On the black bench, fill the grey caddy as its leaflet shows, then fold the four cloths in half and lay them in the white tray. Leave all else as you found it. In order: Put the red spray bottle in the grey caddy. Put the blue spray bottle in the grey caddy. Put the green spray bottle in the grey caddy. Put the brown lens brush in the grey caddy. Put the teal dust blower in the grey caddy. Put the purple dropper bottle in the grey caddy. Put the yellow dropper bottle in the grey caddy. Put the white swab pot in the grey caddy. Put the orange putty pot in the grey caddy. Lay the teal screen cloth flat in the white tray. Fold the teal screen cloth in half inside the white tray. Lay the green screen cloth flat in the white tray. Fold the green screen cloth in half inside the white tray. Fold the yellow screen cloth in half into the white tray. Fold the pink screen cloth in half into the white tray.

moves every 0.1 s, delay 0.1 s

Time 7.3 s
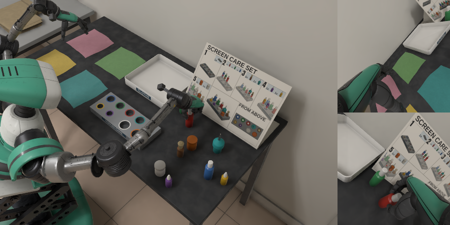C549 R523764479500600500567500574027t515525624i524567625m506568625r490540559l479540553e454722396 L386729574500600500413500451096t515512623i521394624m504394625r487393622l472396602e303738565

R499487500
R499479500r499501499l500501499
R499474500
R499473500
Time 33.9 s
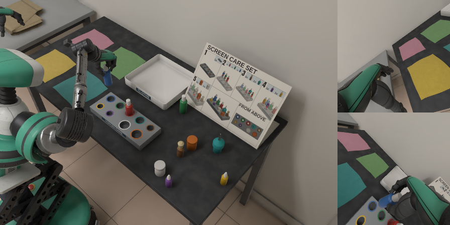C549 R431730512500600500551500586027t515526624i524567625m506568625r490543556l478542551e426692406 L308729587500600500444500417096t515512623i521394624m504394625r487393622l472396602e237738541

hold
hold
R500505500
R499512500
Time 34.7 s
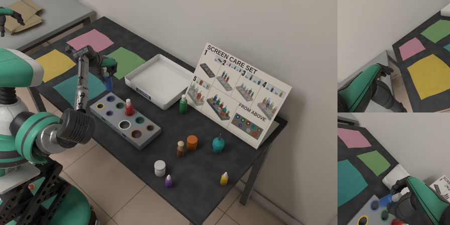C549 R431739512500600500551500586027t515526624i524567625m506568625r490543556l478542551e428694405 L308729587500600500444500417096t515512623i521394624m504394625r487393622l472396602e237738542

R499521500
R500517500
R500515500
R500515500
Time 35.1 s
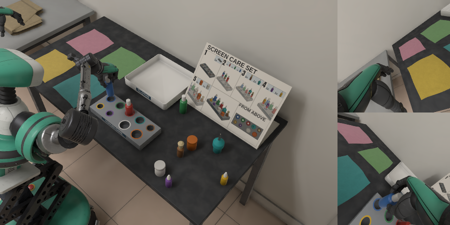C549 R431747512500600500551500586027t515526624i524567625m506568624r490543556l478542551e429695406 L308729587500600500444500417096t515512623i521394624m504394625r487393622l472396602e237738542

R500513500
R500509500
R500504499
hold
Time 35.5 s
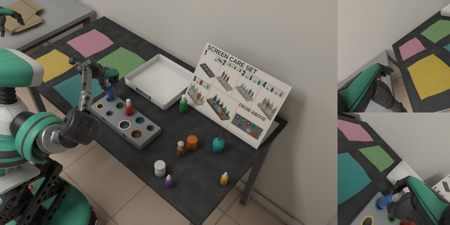C549 R431753512500600500551500586027t515526624i524567625m506568624r490543556l478542551e430695406 L308729587500600500444500417096t515512623i521394624m504394625r487393622l472396602e237738542

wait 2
R500500500500500501500
R499502500
R499502499500500502500
R499502499
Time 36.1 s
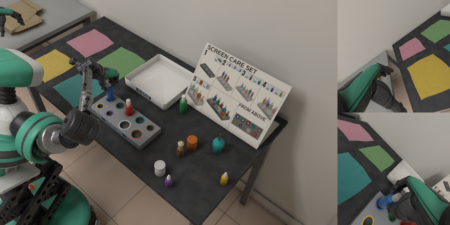C549 R431753512499600500551500586027t515526624i524567625m506568624r490543556l478542551e430695406 L308729587500600500444500417096t515512623i521394624m504394625r487393622l472396602e237738542

hold
hold
hold
R500500500
R500501500
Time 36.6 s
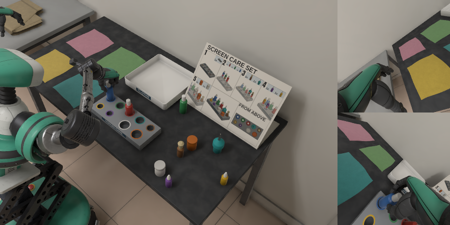C549 R430754512498600500551501586027t515526624i524567625m506568624r490543556l478542551e431696406 L308729587500600500444500417096t515512623i521394624m504394625r487393622l472396602e237738542

R500502500
R500503500
R500504500
R500505500
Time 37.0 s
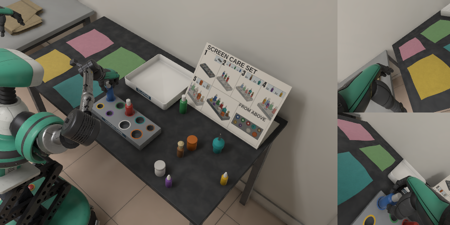C549 R430755512498600500551501586027t515526624i524567625m506568624r490543556l478542551e431696406 L308729587500600500444500417096t515512623i521394624m504394625r487393622l472396602e237738542

R500506499
R500506499
R500506500
R499506500
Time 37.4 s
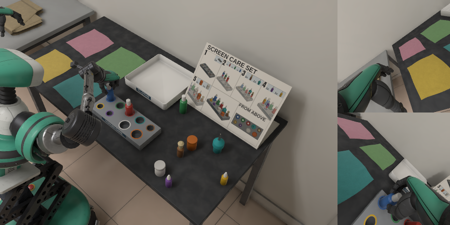C549 R430758512498600500551501586027t515526624i524567625m506568624r490543556l478542551e431696406 L308729587500600500444500417096t515512623i521394624m504394625r487393622l472396602e237738542

R499506500
R500505500
R500503500
R500501500
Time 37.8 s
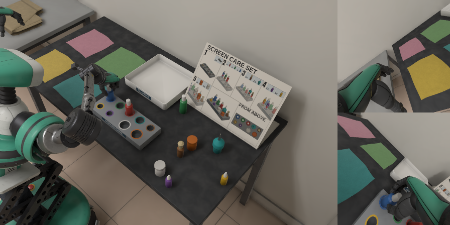C549 R430761512498600500551501586027t515526624i524567625m506568624r490543556l478542551e431696407 L308729587500600500444500417096t515512623i521394624m504394625r487393622l472396602e237738542

R500501499
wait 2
Rt500510498i499495499m500495499
Rt500503500i500498500m500498500
Rt500499500i500501500m500501500
Rt500499500i500501500m500501500
R500501500t500498500i500502500m500502500
Rt500498500i500502500m500502500
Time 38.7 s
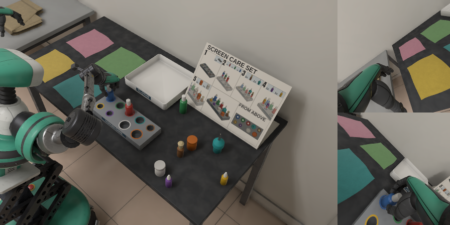C549 R430761512498600500551501586030t515524624i524568625m506569625r490543556l478542551e431696407 L308729587500600500444500417096t515512623i521394624m504394625r487393622l472396602e237738542

Rt500494500i500506500m500506500r500499501l500499501
Rt500493500i500508500m500507500r500499502
Rt500494500r500498506l500499504
Ri500504500m500503500r500499504
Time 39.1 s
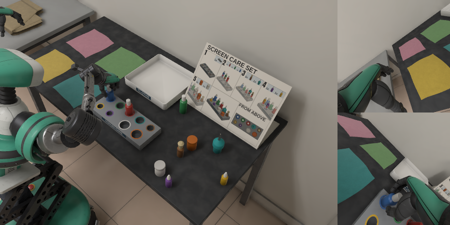C549 R430761512498600500551501586041t515519624i524574625m506575625r490542557l478541551e431696407 L308729587500600500444500417096t515512623i521394624m504394625r487393622l472396602e237738542

Rr500498504l501499506
Rr500498503l500500503
Rr500499503l500500503
Rr500500502l500500502
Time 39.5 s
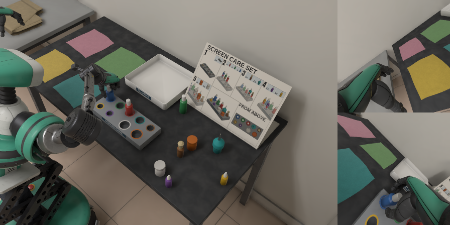C549 R430761512498600500551501586048t515516624i524578625m506578625r490539562l478540557e431696407 L308729587500600500444500417096t515512623i521394624m504394625r487393622l472396602e237738542

Rl501499502
Rr500501502
hold
R500498500
R500493500
R500485499e496498497
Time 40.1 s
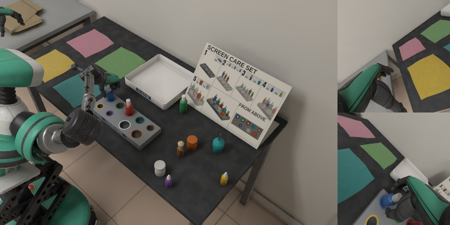C549 R430761512498600500551501586048t515515624i524578625m506578625r490540566l479539560e431696407 L308729587500600500444500417096t515512623i521394624m504394625r487393622l472396602e237738542

R499476499
R499470499
R501468500
R505470499t500499500m500501500
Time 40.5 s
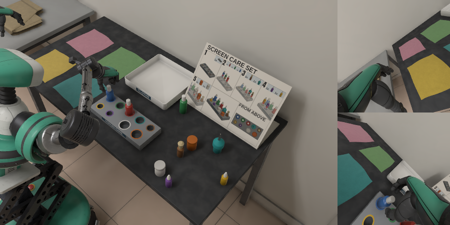C549 R430750512498600500551501586048t515515624i524578625m506578625r490540566l479539560e430695406 L308729587500600500444500417096t515512623i521394624m504394625r487393622l472396602e237738542

R518479497
R531488495500501500500i500501500
R541496494500502500500
R545499494500503500500t500499500i500502500m500501500
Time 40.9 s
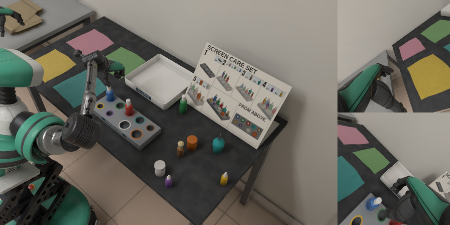C549 R440742511498600500551501586049t515515624i524579625m506579625r490540566l479539560e431698404 L308729587500600500444500417096t515512623i521394624m504394625r487393622l472396602e237738542

R546500494i500501500
R545499494500502499500t500499500i500501500m500502500
R546499493499502499500t500499500
R546499493499502499500t500499500i500501500
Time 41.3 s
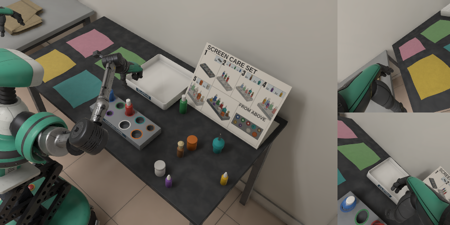C549 R459742508498600500554501584051t515514624i524580625m506580625r490540566l479539560e436703403 L308729587500600500444500417096t515512623i521394624m504394625r487393622l472396602e237738542

R546500494500502499500t500499500
R546499494501503499500t500498500i500502500m500501500e505503506
R545499494i500501500
R545499494500502499500i500501500
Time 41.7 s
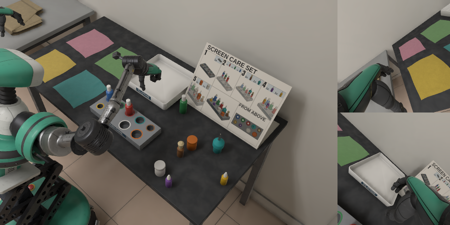C549 R477743506498600500557501582053t515513624i524581625m506581625r490540566l479539560e439706405 L308729587500600500444500417096t515512623i521394624m504394625r487393622l472396602e237738542

R546500494500502499500
R546499494500502499500t500499500i500501500m500501500
R545499494500502499500
R544499494500502499500t500499500i500501500m500501500
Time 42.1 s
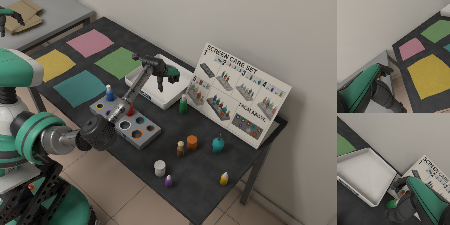C549 R499743503499600500559501581056t515511624i524582625m506582625r490540566l479539560e442708411 L308729587500600500444500417096t515512623i521394624m504394625r487393622l472396602e237738542

R540503495500502499500i500501500
R532507496500502499500
R519514498
R508518499
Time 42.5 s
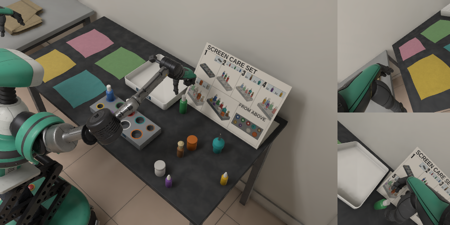C549 R515745501500600500562501579057t515511624i524583625m506583625r490540566l479539560e446709419 L308729587500600500444500417096t515512623i521394624m504394625r487393622l472396602e237738542

R502522499
R500523500
R500519500
R500514500
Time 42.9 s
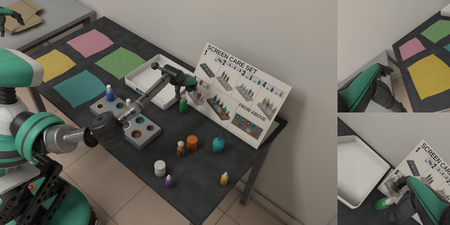C549 R516754501500600500562500579057t515511624i524583625m506583625r490540566l479539560e447712417 L308729587500600500444500417096t515512623i521394624m504394625r487393622l472396602e237738542

R500507500
hold
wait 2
R500502499i500499500
R500506498t500502500i500498500m500498500
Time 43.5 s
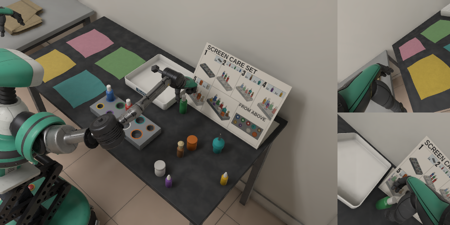C549 R516757501500600500562500579057t515511624i524583625m506583625r490540566l479539560e448714417 L308729587500600500444500417096t515512623i521394624m504394625r487393622l472396602e237738542

R500509498t500504500
R501511498t500502500i500498500
R500511498t500501500
R500510499t500506500i499496500m500497500r500500499l500500499
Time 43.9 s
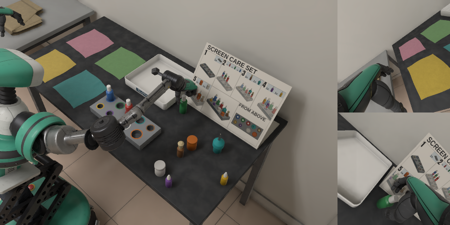C549 R516760500500600500562500579053t515513624i524581625m506581625r490540566l479539560e448715416 L308729587500600500444500417096t515512623i521394624m504394625r487393622l472396602e237738542

R500508500t500503500i500497500m500496500r499500500l501500500
R500506500t500504500m500498500r500500499l500500499
Rt500499500m500499500r500500501l500500501
Rt500499500
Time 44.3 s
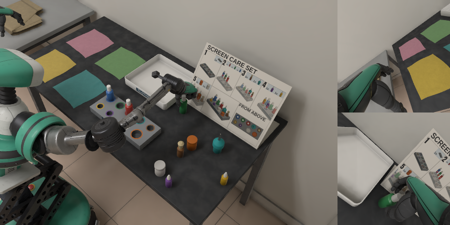C549 R516764500500600500562500579046t515517624i524578625m506578625r490540565l479539559e448716415 L308729587500600500444500417096t515512623i521394624m504394625r487393622l472396602e237738542

Rt500502500i500497500m500498500
Rt500505500i500495500m500496500
Ri500495500m500496500
Rt500505500i500495500m500496500
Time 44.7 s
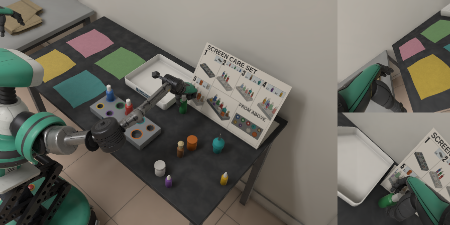C549 R516764500500600500562500579040t515520625i524574625m506575625r490540566l479539560e448716415 L308729587500600500444500417096t515512623i521394624m504394625r487393622l472396602e237738542

Rt500504500i500495500m500496500
Rt500504500i500495500m500496500
Rt500504500i500495500m500496501
Rt500505500i500498500m500496501
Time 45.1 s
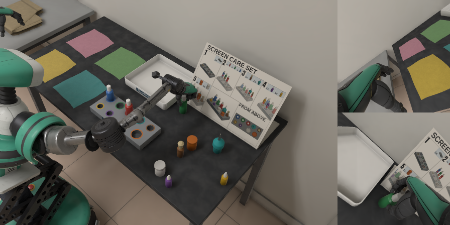C549 R516764500500600500562500579031t515524625i524569625m506571625r490540566l479539560e448716415 L308729587500600500444500417096t515512623i521394624m504394625r487393622l472396602e237738542

Rt500500499i500501500m500495500
R500500499t500505499i499497499m500498499r500500499l500500499
Rt501510498i499494499m500497498r500500497l500500498
Rt501512497m500497498l501500497
Rm500496498r500500497
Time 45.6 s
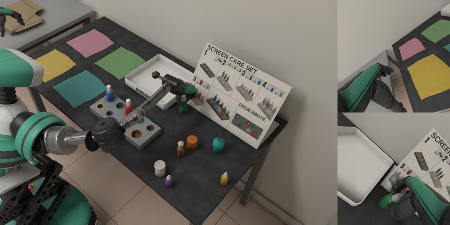C549 R516764500500600500562500579029t515524624i524568625m506568626r490540566l478539560e448716415 L308729587500600500444500417096t515512623i521394624m504394625r487393622l472396602e237738542

Ri499494499m500495499r500500497l501501497
Rr500500497
Rt500511498r500500497l500500498
Rm500495498r500500497l500500498
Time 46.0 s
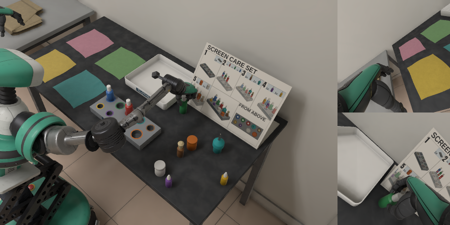C549 R516764500500600500562500579027t515526624i524568626m506569625r490540561l479540555e448716415 L308729587500600500444500417096t515512623i521394624m504394625r487393622l472396602e237738542

R500499500l500500498
R500494500t501512497i499493498m500494498r500501497l500501498
R500487500l500501498
R499479500t501513497e496491503
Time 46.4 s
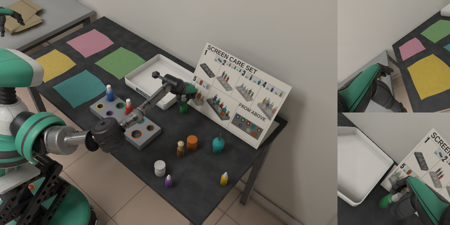C549 R516764500500600500562500579027t515526624i524567626m506568625r490540558l479540553e448716415 L308729587500600500444500417096t515512623i521394624m504394625r487393622l472396602e237738542

R499474499r499501499l500501499e496489504
R499471500l500501499
R499472500t501515496i499493498m500493498r500502499
R497475500
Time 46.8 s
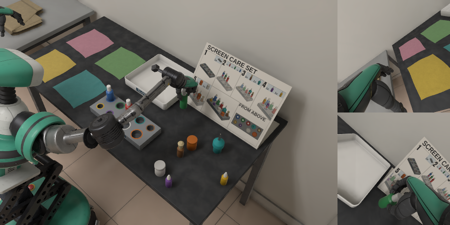C549 R516754500500600500562500579027t515526624i524567625m506568625r490541556l478542551e447712417 L308729587500600500444500417096t515512623i521394624m504394625r487393622l472396602e237738541

R492478501
R481484503500497500500
R469490506500495500500
R461495507500494500500
